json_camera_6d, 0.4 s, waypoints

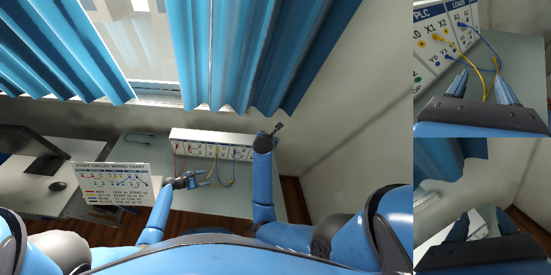R 330 -5 755, 49 -17 86, 80 47 -36, 60. L -9 244 867, 82 0 57, 28 88 -39, 60. Base. Camera 940, 0 -61 -79
{"right": {"position": [0.330, -0.005, 0.755], "rotation": [0.344, -0.865, -0.364, 0.802, 0.473, -0.365], "gripper": 0.060}, "left": {"position": [-0.009, 0.244, 0.867], "rotation": [0.503, -0.480, -0.719, 0.276, 0.877, -0.393], "gripper": 0.060}, "base": [0.000, 0.000, 0.000]}

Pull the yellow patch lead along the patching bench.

{"right": {"position": [0.331, -0.005, 0.755], "rotation": [0.344, -0.865, -0.364, 0.802, 0.473, -0.365], "gripper": 0.060}, "left": {"position": [0.018, 0.267, 0.880], "rotation": [0.547, -0.480, -0.686, 0.047, 0.835, -0.548], "gripper": 0.060}, "base": [0.000, 0.000, 0.000]}
